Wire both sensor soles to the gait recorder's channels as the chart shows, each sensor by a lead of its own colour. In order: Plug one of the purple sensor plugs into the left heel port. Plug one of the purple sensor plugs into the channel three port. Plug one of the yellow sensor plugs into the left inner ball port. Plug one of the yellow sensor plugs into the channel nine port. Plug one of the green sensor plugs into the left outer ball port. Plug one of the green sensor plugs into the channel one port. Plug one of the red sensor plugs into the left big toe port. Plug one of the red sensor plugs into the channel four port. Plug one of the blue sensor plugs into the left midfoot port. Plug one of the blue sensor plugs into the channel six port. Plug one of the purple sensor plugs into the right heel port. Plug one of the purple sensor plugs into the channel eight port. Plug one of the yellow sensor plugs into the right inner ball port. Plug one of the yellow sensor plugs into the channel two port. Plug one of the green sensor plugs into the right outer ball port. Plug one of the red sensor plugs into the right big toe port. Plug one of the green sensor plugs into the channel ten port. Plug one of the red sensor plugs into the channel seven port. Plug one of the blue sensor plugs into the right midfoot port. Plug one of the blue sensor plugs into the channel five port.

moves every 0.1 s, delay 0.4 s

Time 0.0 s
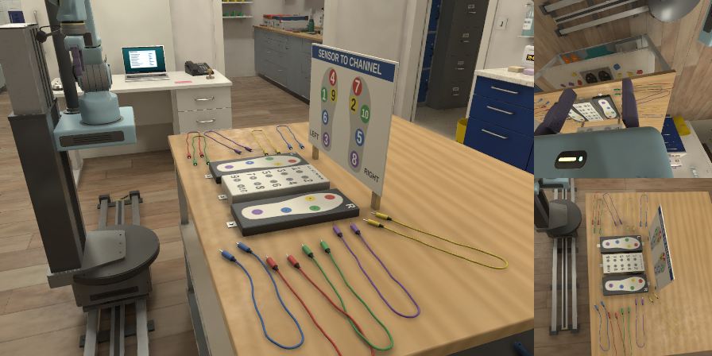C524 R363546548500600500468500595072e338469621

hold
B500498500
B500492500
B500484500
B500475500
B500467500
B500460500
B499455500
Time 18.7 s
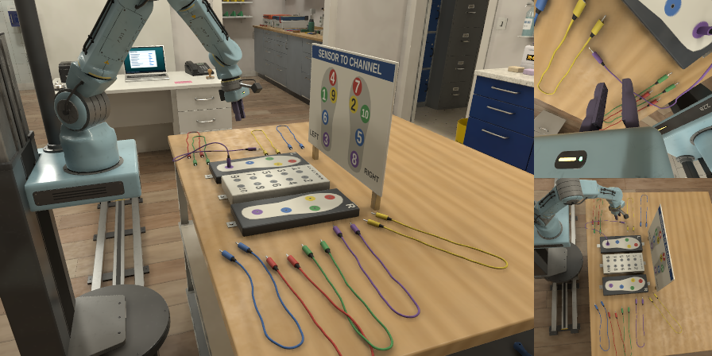C524 R476589564521598493469500405023e429485519

R502522509499487489500
R502520509500488489500
R502513507501492493500
hold
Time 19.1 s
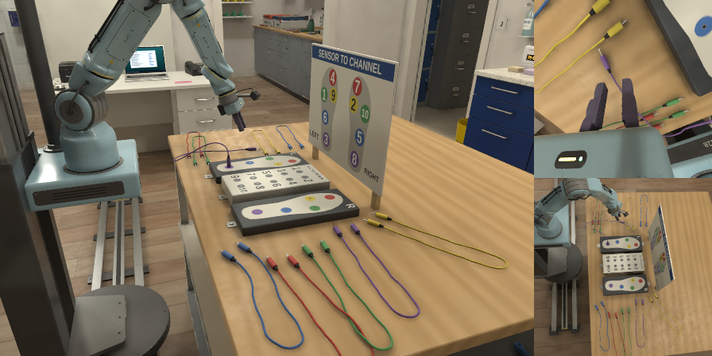C524 R478599569538592496489500401023e433488529

R500501500500499499500
R500500500
hold
R504504501500500494500
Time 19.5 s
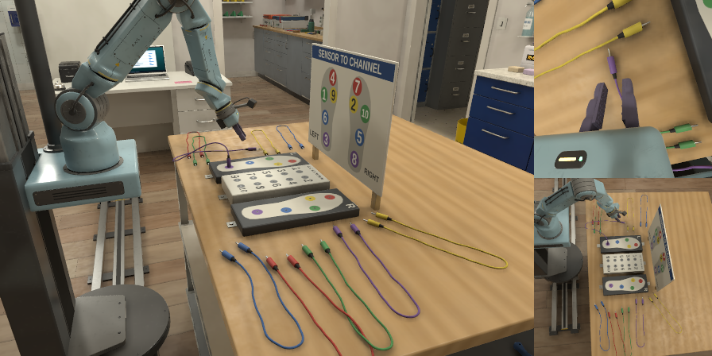C524 R479607573551586503506500400023e439493533

R509509503500500487500
R512513505501501483500
R512513505502501481500
R510513504502500484500
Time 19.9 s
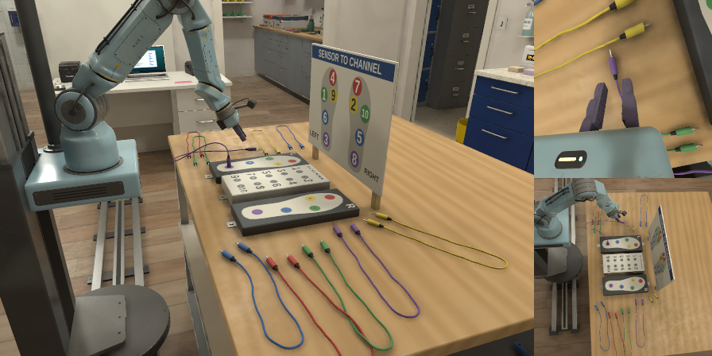C524 R479608573551586503506500400023e439493533

R508514503501500489500
R505512501500500494500
R502509500
R500505500
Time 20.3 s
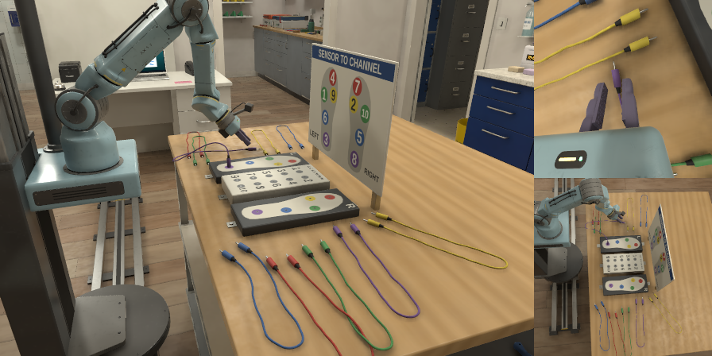C524 R483612574567574503506500400023e447502537

R500502500500500500477
hold
hold
hold
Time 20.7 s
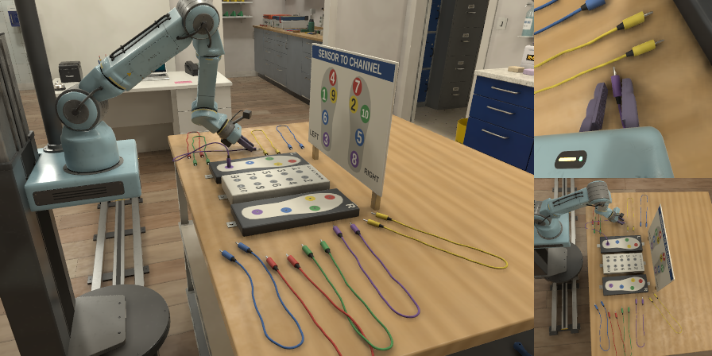C524 R486617575577564504506500400023e452510542

hold
hold
hold
hold
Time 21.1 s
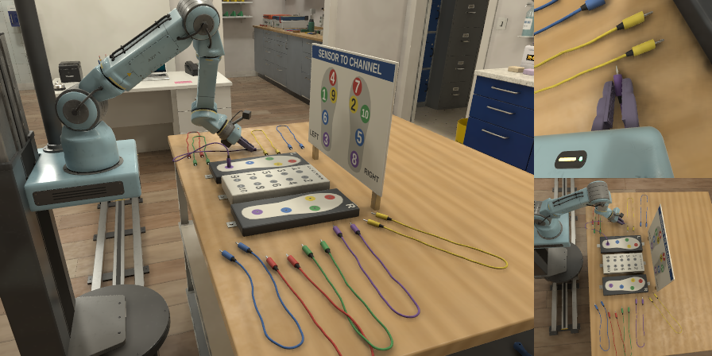C524 R486617575577564504506500400012e452510542

R500492498499504504500
R500482496499509508500
R500475494500512511500
R501475493501513513500
R501474492502514513500
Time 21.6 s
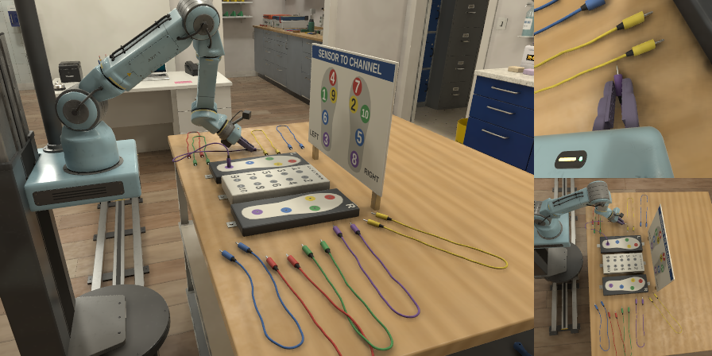C524 R486617575577564504506500400011e452510542

R501474492502514513500
R502474490503514513500e481481484
R503475487504514513500e485486479
R504477482505514514500e489489476
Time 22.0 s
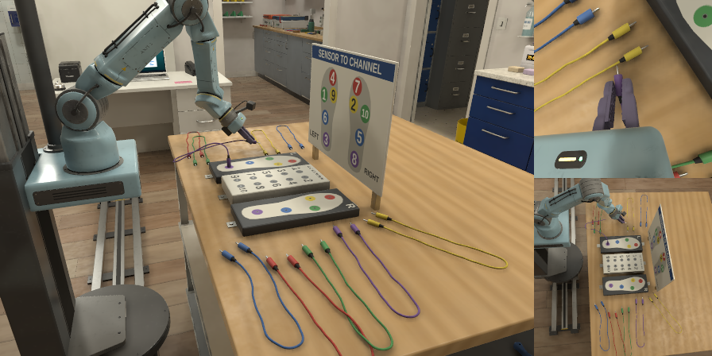C524 R486608573566575493489500401011e444499538

R505481479505513514500e494494474
R507486476506513514500
R509490473507513514500
R510493471508512514500
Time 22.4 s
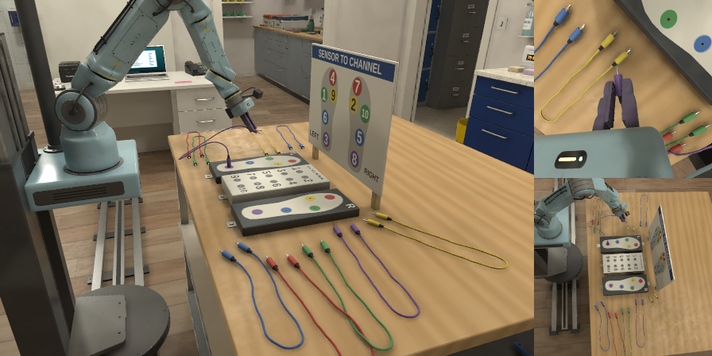C524 R487597568548586484469500405011e436490531

R510495469508511514500
R510498468509511513500
R511500469510511513500
R512500469511510513500
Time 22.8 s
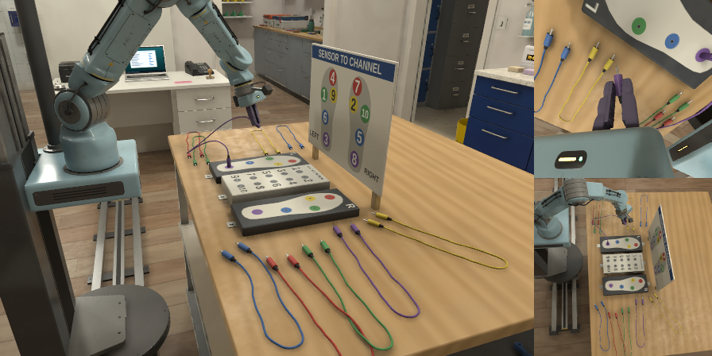C524 R490590558526595485451500413011e435489519

R512500468511509513500
R512500467511508513500e509525465
R512500467512507513500
R513501466513507513500
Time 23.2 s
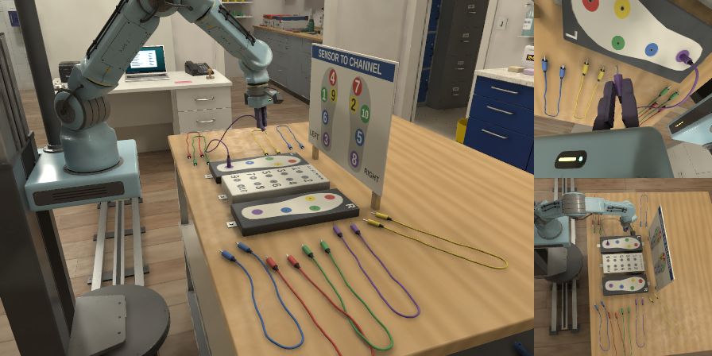C524 R494589545505600496437500422011e437495505

R513502466514506512500
R513505465514505512500
R513508466514504512500
R512513470514503512500
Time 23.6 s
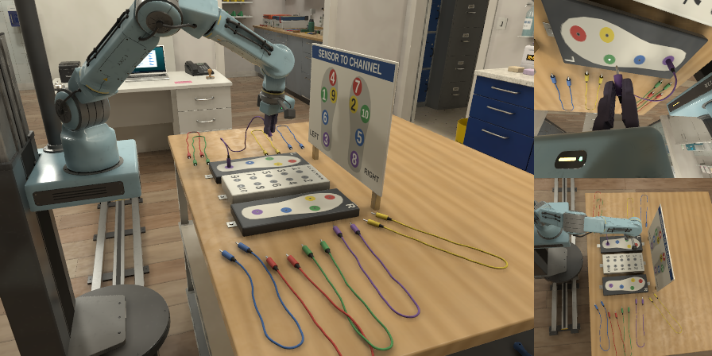C524 R500588531486598515428500431011e441505490

R511517473513502511500
R508519479510501508500
R505519487506500506500
R502512494503499503500
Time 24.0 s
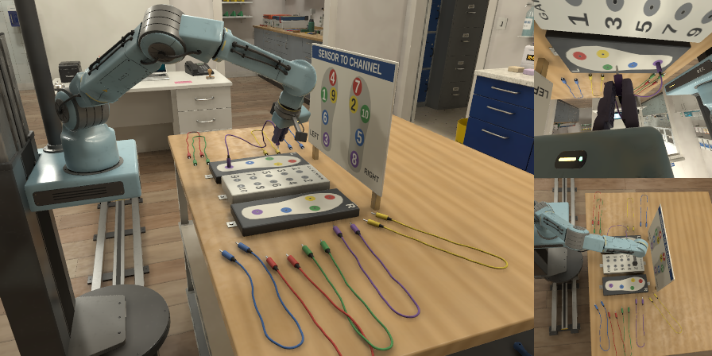C524 R505590516471588536423500437011e446519479

hold
hold
hold
R501500501497500498500
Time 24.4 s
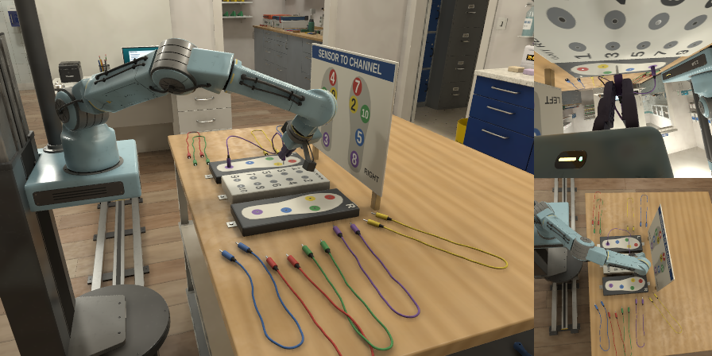C524 R509598507461577550421500438011e452535476

R501499501494500495500
R501499501493500494500
R501501500493501495500
R501505500
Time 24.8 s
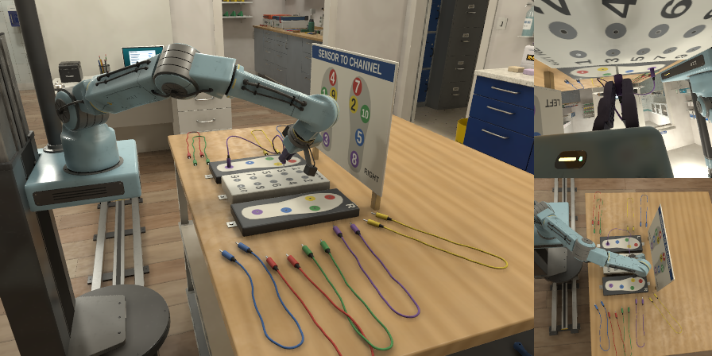C524 R509599506460577550422500438011e452536476

R501509500498500499500
R500510500
R500508501
R500507500
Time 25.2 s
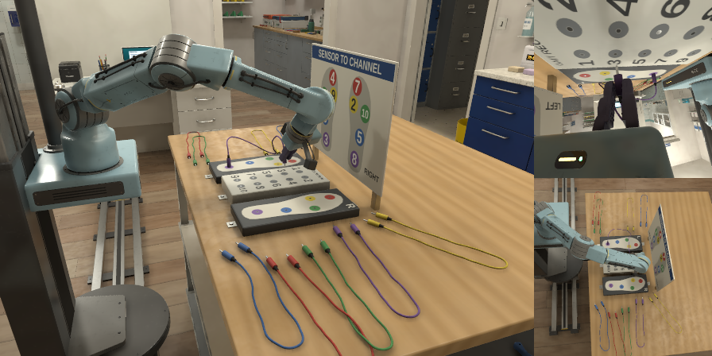C524 R510599506466584543422500438011e450531477

R500506500
R500504500
R500505500
hold
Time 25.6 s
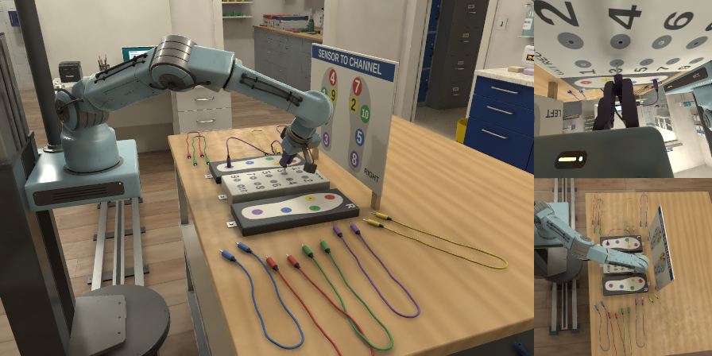C524 R510602507466585541422499438011e451532477

hold
R500501500
R500497500
R500496500496500497500
R500497500493500494500
R500500500
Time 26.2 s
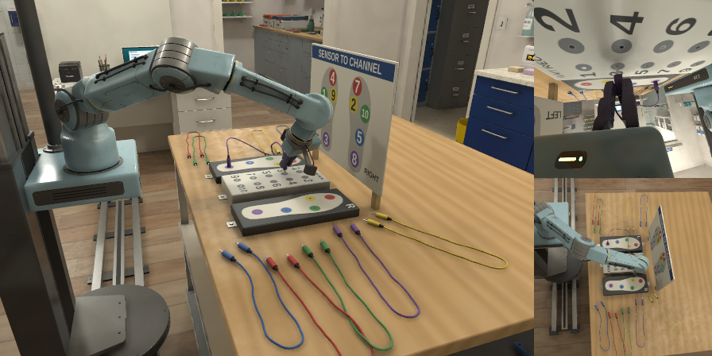C524 R510603507467585542422499438011e451533476

R500502500
R500504499500500500500
R500504500
R500504500
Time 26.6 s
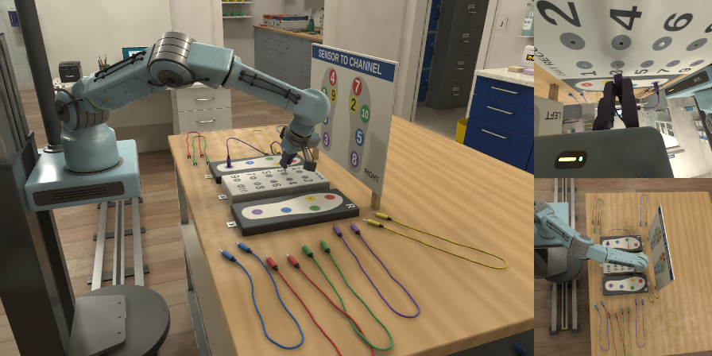C524 R510602507470588537422499438011e450529477

R500505500
hold
hold
R500500500e500502498
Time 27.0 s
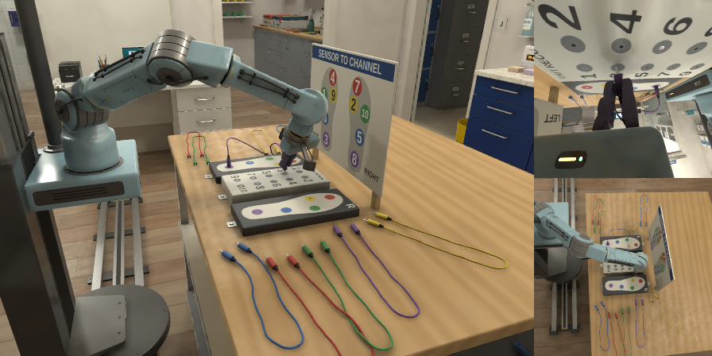C524 R510603506471589536422499438011e450529477

R500496501499500500500
R500496501496500497500
R500497500493500494500
R500500500
R500502500
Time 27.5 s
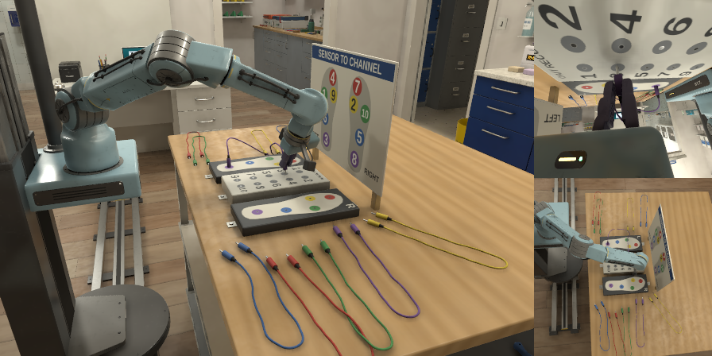C524 R510603506471589536422499438011e450529476

R500504500
R500504500
R500504500
R501504500
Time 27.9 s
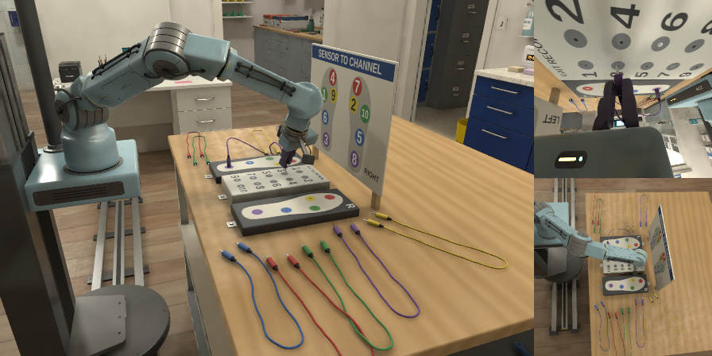C524 R510603507476592530421499438011e448525477

hold
hold
R500508500
R500512500
R501515500
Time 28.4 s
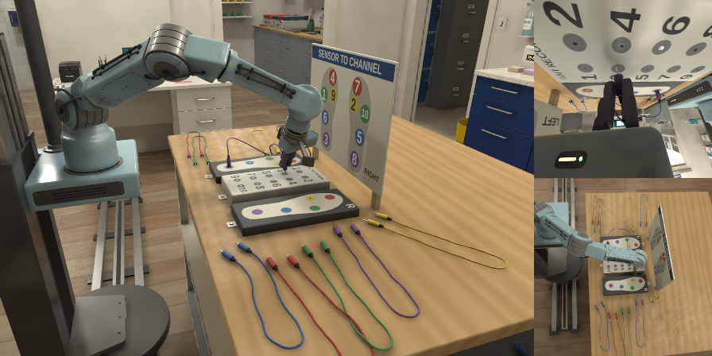C524 R510604506476592530421499438011e448526477

R501517499
R502516497498500499500
hold
R503507496
R503504496
